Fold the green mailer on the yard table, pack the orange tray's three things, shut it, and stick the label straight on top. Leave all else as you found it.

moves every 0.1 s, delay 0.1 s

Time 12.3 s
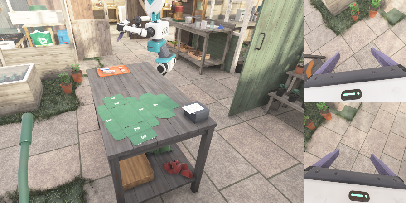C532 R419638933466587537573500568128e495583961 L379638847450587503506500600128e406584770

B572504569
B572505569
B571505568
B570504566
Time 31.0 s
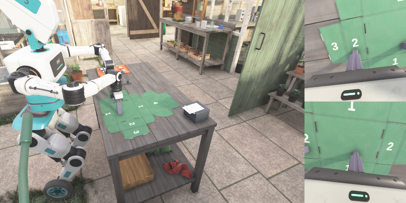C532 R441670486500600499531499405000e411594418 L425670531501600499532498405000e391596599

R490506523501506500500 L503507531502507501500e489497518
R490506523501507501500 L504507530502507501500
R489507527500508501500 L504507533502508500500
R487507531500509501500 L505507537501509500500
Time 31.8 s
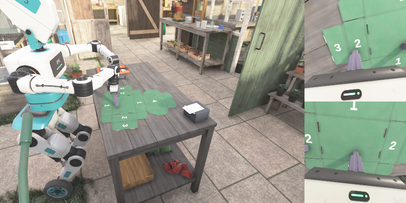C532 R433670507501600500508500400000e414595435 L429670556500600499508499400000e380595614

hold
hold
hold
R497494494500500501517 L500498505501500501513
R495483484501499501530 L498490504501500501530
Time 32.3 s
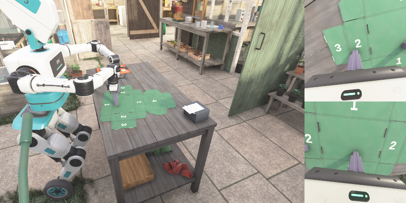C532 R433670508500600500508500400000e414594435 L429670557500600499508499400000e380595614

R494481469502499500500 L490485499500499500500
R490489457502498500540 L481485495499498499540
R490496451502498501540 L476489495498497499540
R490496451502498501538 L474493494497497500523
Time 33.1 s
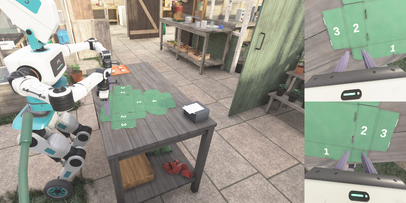C532 R425662474500600505514505401050e401592399 L413662555502600495514495401050e372592622

R497508484e490500488 L495508500
R499503495 L499503500e500498501
hold
R500500500
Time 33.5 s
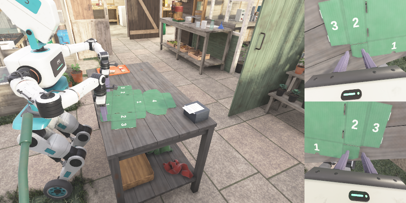C532 R423665466500600506515506401050e396592391 L410665554501600494515494401050e371593623

R500501500 L500502500
R500508501 L500509500
R499514502 L501515499
R499514503 L501513498
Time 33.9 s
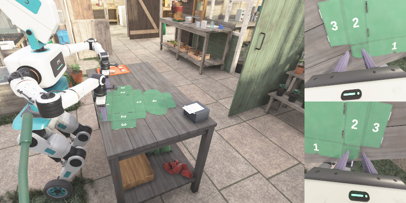C532 R423666466500600506515506401050e396593392 L410666554501600494515494401050e371594623

R499510504 L500509497
R499505505 L501505495
R499501507 L501502493
R499501508 L502501491499501500500
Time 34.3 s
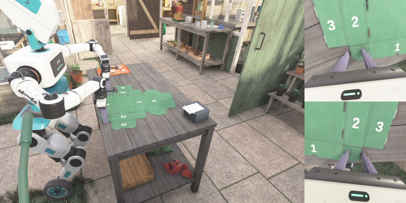C532 R423670467500600506515506401050e397595393 L410670553501600495515495401051e372595621

R499500508 L501500491
R499496507 L501496492
R498491508 L501491492
R498484509 L501484490
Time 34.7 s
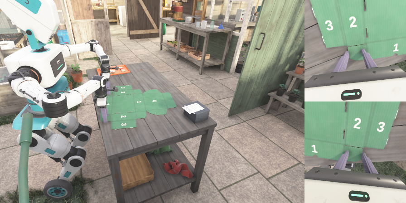C532 R423669468500600504514504401052e399594395 L410669552500600496515496401053e374595620

R498480512 L502480488
R497477517505499501500 L502477483495500499507
R497478518508499502500 L503478481491500498500
R498487510512500502507 L501487490487501498500
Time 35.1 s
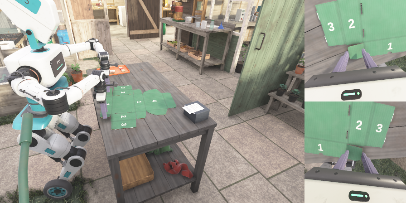C532 R422661471499600504514504401053e400591396 L411661549500600496515496401053e375592619

R500498497516500502500 L500498502484501497500
R502502489516500502500 L498502510484500497500
R502502487514500503500 L498501513486500498500
R502507489514500503500 L498507512487500499500
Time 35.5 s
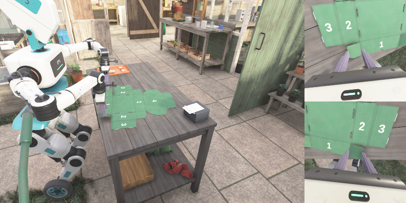C532 R422658470497597524514524404050e391594387 L411658550504597476514476404050e364594627

R502513490514500502500 L498513510486500498500
R501515491513500502500 L498516509486500498500
R501514494513500502500 L499514506487500498500
R500508506510500501500 L502507494491500498500
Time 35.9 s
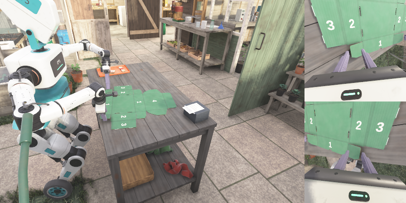C532 R423663466493590543513544411050e380598378 L410663554506590456513456411050e350599634

R497499518506500501500e504501503 L503498482495500499500
R496489525e512497508 L504489475
R496483527e516494511 L505483473
R494482532497500499500 L505482468502500500500e529494488
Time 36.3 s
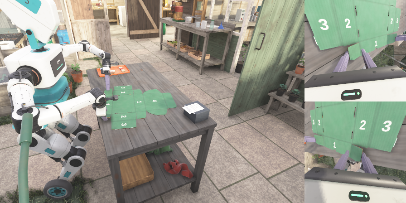C532 R422663471492585552512553416050e380599378 L411662549507585448512448416051e350600634

R494485536494500499500 L505485464505500501500e537492483
R494492538494500499500 L506493462507500501500e543492476
R494502538494500499500 L506502462506500501500
R495515533495500499500 L505515467505500500500
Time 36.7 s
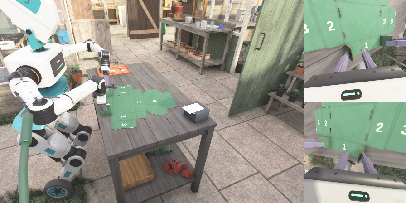C532 R420656487493589546513547412050e392595388 L413656533506589454513454412050e366597626

R496525526496500499500 L505525474504500500500
R497522515 L503522485
R499513506 L501513494
R500505501500500500500 L499505499500500500500
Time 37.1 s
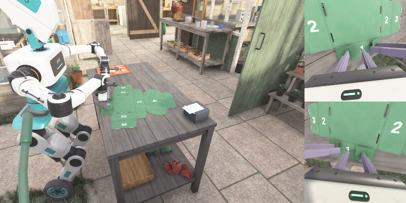C532 R418664498494591540513541410050e401597399 L415664522505591460513459410050e378599616

R500500500 L499500500
R501485492499500500500 L498486508501500501500
R504468482497500499500 L498469519503500501500
R513456471495500499500 L504456531505500501500
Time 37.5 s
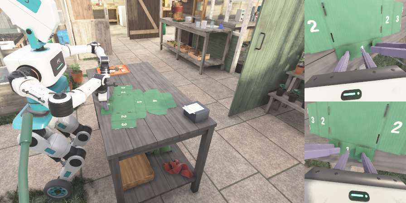C532 R418663497494592539513539409050e401596399 L415663523505592461513461409050e377598617

R526456465493500499500 L513455541507500501500
R546473464491500499500 L532473548509500501500e497480502
R562493467490500499500 L549493551510500502500e507488493
R571508472490500498500 L559507549510500501500e517496484
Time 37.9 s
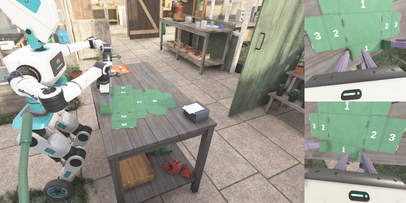C532 R430646483497596529514530405050e399588396 L422646540505595471514470405050e374589620

R574514478490500495500 L562514544511500498500e520499480
R572523488490500491500 L564523534512499494500
R567531498491501488500 L563531524513499492500
R549534501493501489500e512508529 L547534514510499493500
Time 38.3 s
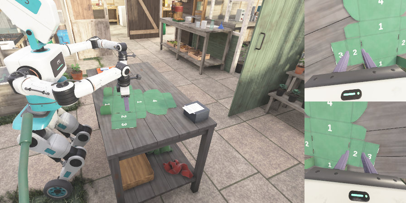C532 R461652473502599516515515402050e407589409 L448652558507599486514485402050e383588611

R530532501495500493500 L529532508506499494500
R515520500498500496500 L514520504503500496500
hold
R501501500
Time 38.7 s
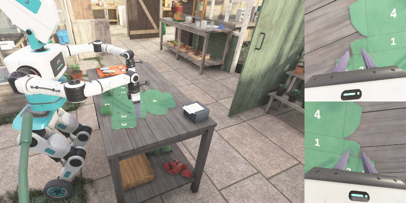C532 R476664473511599508515506401050e411592419 L463664562514599495514494401050e389593603

hold
L500501500
hold
hold
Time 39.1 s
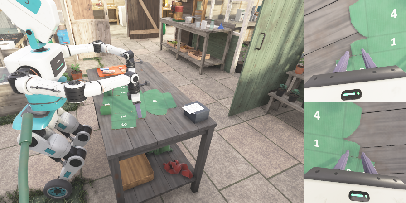C532 R476664473512599508515506401050e411592419 L463664562514599496513494401050e388593603

L500501499
hold
hold
hold
R501507501 L502508500
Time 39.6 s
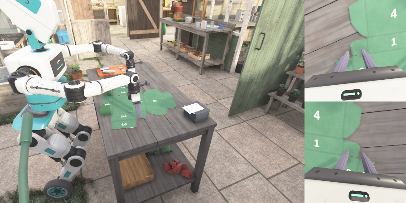C532 R476664473512599508515506401050e411592419 L463664562514599496513494401050e389593603

R502514502 L504515499
R502515502 L503514498
R500509503 L501509497
R499504506 L501504495
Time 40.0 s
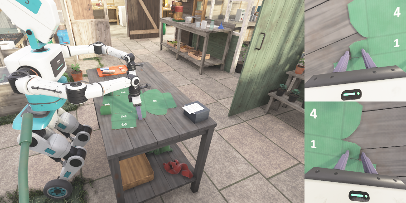C532 R477669474512599508515506401050e411595420 L464669561514599496513494401050e389595601

R499502508 L502502493
R499502508 L502502490
R499501507 L502501490
R499496507 L501497491
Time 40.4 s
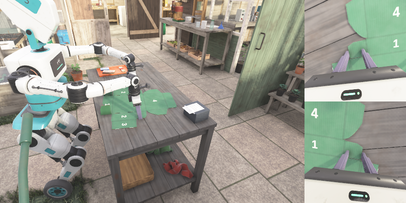C532 R476669476513599507515505401051e412595422 L464670560514599497514495401051e390595600

R499491508501500500500 L501492491
R498484510 L501484489
R497479513 L501479487
R497477517505499500500 L502476482495501499500
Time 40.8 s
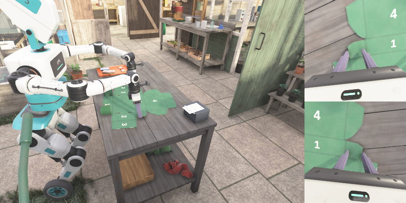C532 R476664477513599505514504401052e412592423 L465664559514599498514496401052e391593599

R496478519508499501500 L502477480492502499500
R498487511512500502500 L501487489488501498500
R500498498515501504500 L500499501485499498500
R502503490516502504500 L499503510484497499500
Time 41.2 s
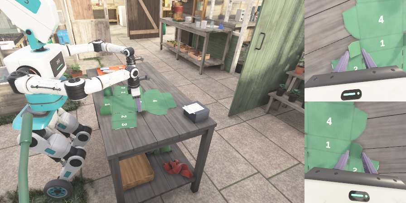C532 R476657480512598516514515402051e412590421 L465657556516598487513485402051e390591601

R503502488516503503500 L498502512484497499500
R502506488515504504500 L498506512485497499500
R503512490514504505500 L499513510485496500500
R503516491513504505500 L500516510485495501500
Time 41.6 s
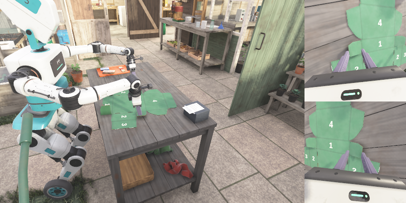C532 R476659475507592538508538408050e408596411 L464660561518592466517463409050e383597610

R502515494513504504500 L501514507486496501500
R500507505510503503500 L502507494490498500500
R497498518506500502500 L503498481494500499500
R496489525 L504489475
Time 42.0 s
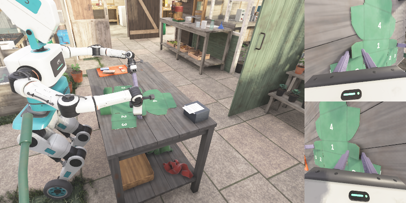C532 R477664475504585553502553415050e406604408 L465664560519585450522447418050e379604613

R496483528500500500500 L504483473
R495482534498500499500 L505482466502500500500
R494485536495500498500 L505485463505500500500
R493493538493499498500 L506492462507501500500
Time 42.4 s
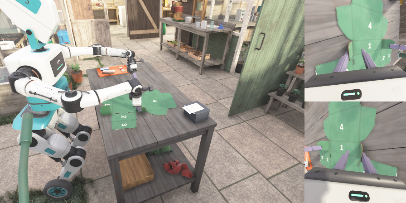C532 R475657488505586552502551414050e408601412 L467657547519585451521448417050e383602609

R493501538494498498500 L505502462508501500500e518489474
R495515533495499498500 L505515467506501500500
R496525526496499498500e505504522 L504524474504501499500
R497523515497499499500 L502523485503501499500
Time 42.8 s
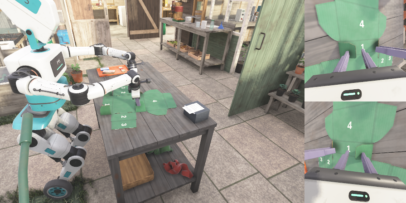C532 R473660504506590543505543410050e412599423 L469660532518590460520457412050e391598598

R499513506 L501514494
R500505502
R500500500 L500500500
R501485492499500499500 L499485508501501501500
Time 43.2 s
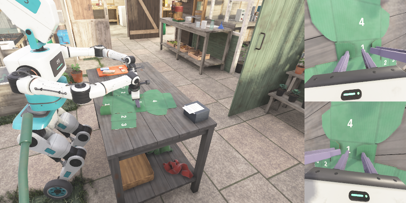C532 R472664506507591541506541409050e413599427 L469664530518591462519459411050e393600595

R502468482497499499500 L497469518503501500500
R501456470495498499500 L492456528505501500500
R496457462493497499500 L485457535507503502500
R485474452490496501500 L472474541509504504500
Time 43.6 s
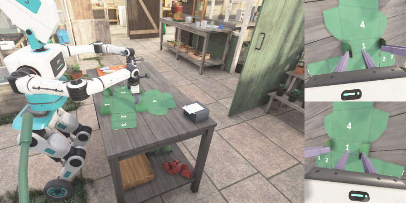C532 R472648494508594535510534406050e411590420 L465648541517594469517466407050e390591600

R475495445488495503500 L459494546511505506500
R473510442487496504500 L456509548511504507500
R475517441488497503500 L458517548510503507500
R477524442489498503500e482501466 L460525549510502507500
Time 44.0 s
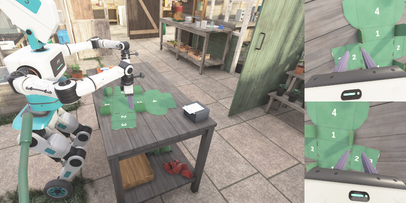C532 R462649473503598519514519403050e407588410 L450649559509598482514481403050e383588611

R480529446490500503500 L464529546509500506500
R486532459493500502500 L474532535506500504500
R491531474495500502500 L483531522504500503500
R496520487 L492520511
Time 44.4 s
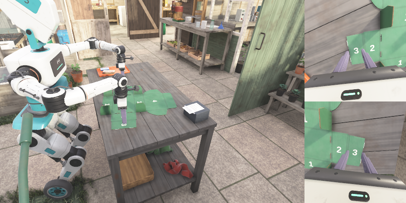C532 R454661452500600507514507401050e400590397 L437662576502600493514492401050e373591621

hold
hold
hold
hold
hold
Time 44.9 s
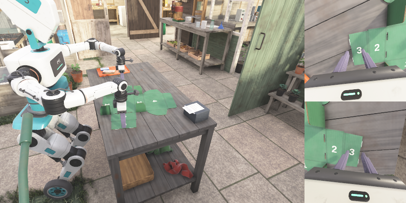C532 R454664450499600506514506401050e399592396 L435665578501600494514494401050e371593622

hold
L500499500
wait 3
R499508499 L501508499e502499499
R498515499 L501515497
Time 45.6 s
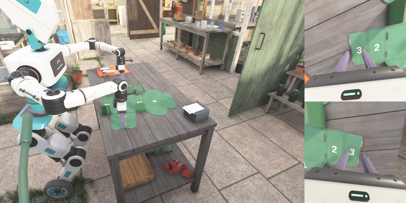C532 R454665450499600506514506401050e399592396 L435665578501600494514494401050e372593622

R498515501 L501514496
R499509503 L500510496
R499504505 L500505495
R499502507 L501501493
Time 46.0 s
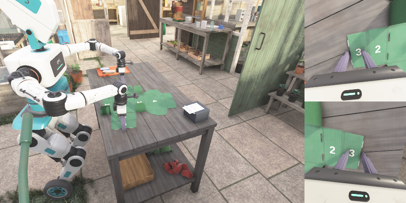C532 R453670451499600506514506401050e399594396 L436670576501600494514494401051e373594621

R499501509 L501501491
R499500509501500500500 L501500492
R499496508 L501496492499501500500
R499491509 L501491492
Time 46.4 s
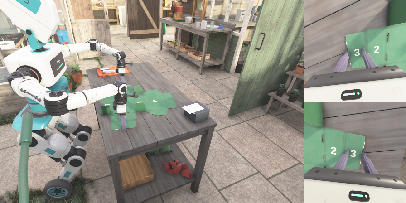C532 R453670452499600504513504401052e400594397 L436670575501600496514495401052e374594620

R499485510 L501485490
R498481513 L502481488
R497480516 L502480484
R497481519504499501500 L503480481496501499500
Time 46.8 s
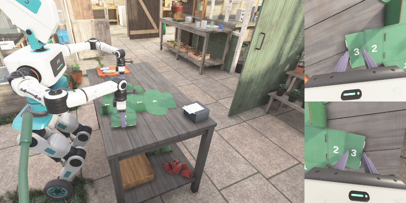C532 R453664453500600503513504401053e401592398 L436664574500600496514496401053e375592619

R496483522506499501500 L503483479494501499500
R497487520508499501507 L503487481492501499500
R499493502513499502500 L500492497487500498500
R502499484516500503500 L498498516484500498500
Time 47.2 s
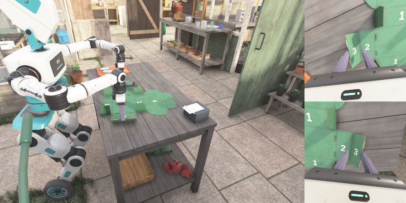C532 R452655459499600509514509401051e400590397 L437655569501600490514490401051e374590620

R503508478513500502500 L497508522487500498500
R503516483509500501500 L497517517491500498500
R502522487507500501500e492507490 L498523513493500499500
R502522488505500501500e493507493 L498522512495500499500e489507507
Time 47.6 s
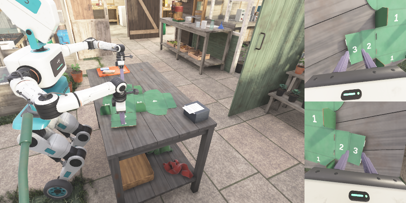C532 R453660451496596527513527405050e394594389 L436660576504596473513473405050e365595627

R501513493 L499513507497500499500e493503504
R500504498501501500500 L500503502
R501500500
hold
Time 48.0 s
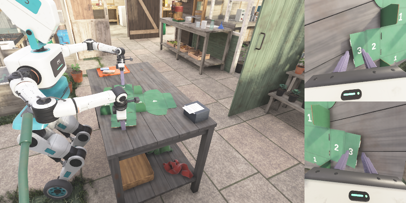C532 R453665448496595530513531406050e393596388 L435665579504595469513469406050e363596628

R500500500498500500500 L500500500502500501500
R499500502491499499500 L501499498509500502500
R499500504485500497500 L501500497515500502500
R500506504484500497500 L501506496516500502500
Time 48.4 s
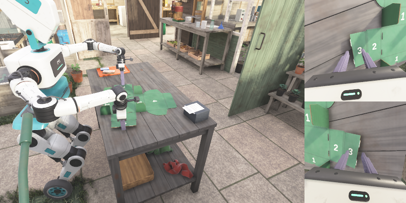C532 R453665449496597525513525404050e394595389 L435665579503597475513475404050e365595627

R500512504486500498500 L501512497514500502500
R500513504492500499500 L501513497508500501500
R499509504 L501510497
R498505505 L500505494
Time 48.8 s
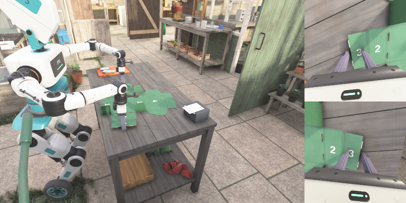C532 R453669450499600506514506401050e399593396 L436669577501600494514494401050e372594621

R499503507 L501502492
R499501508 L501501491
R499500509 L501500492
R499497509 L501497493
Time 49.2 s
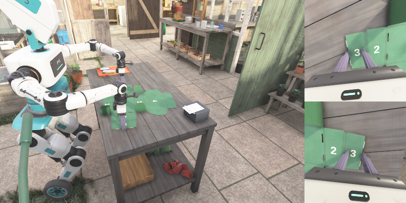C532 R453670452500600505513505401051e400594397 L436670575501600495514495401051e373595620

R499492509 L501492492
R499485510 L501485490498501500500
R498481512 L502481488
R497480516 L503480485
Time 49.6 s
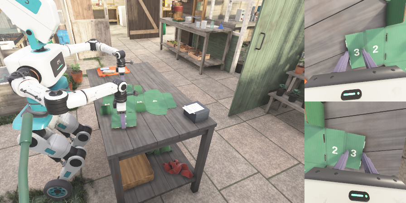C532 R453667453500600504513504401053e400593397 L436667575501600496514496401053e374593620

R497481518504499501500 L503481482496501499500
R497484521506499501500 L503483480494501499500
R498487517507500501500 L503487483493500499500
R500490498511500502500 L500490502489500499500
